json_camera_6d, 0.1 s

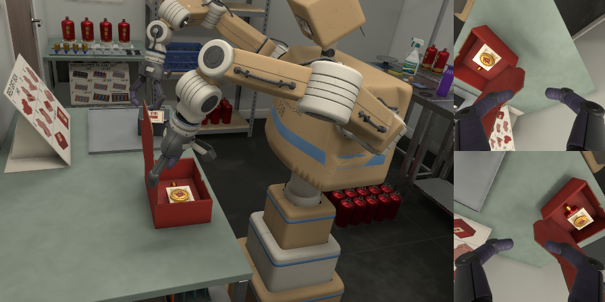R -260 -131 1178, -25 96 16, 82 29 -50, 47, tips 0 -33 131, 0 31 130. L -147 56 850, -40 71 59, -36 47 -81, 48, tips 0 33 130, 0 -32 131. Base. Camera 685, 10 -88 -47
{"right": {"position": [-0.260, -0.131, 1.178], "rotation": [0.523, -0.005, 0.853, 0.816, 0.294, -0.498], "gripper": 0.047, "thumb": [0.000, -0.033, 0.131], "index": [0.000, 0.031, 0.130]}, "left": {"position": [-0.147, 0.056, 0.850], "rotation": [0.845, 0.532, -0.065, -0.357, 0.469, -0.808], "gripper": 0.048, "thumb": [0.000, 0.033, 0.130], "index": [0.000, -0.032, 0.131]}, "base": [0.000, 0.000, 0.000]}

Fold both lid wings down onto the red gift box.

{"right": {"position": [-0.260, -0.129, 1.177], "rotation": [0.524, -0.001, 0.852, 0.814, 0.295, -0.500], "gripper": 0.048, "thumb": [0.000, -0.033, 0.131], "index": [0.000, 0.032, 0.130]}, "left": {"position": [-0.149, 0.057, 0.853], "rotation": [0.844, 0.532, -0.062, -0.354, 0.468, -0.810], "gripper": 0.048, "thumb": [0.000, 0.033, 0.130], "index": [0.000, -0.032, 0.131]}, "base": [0.000, 0.000, 0.000]}
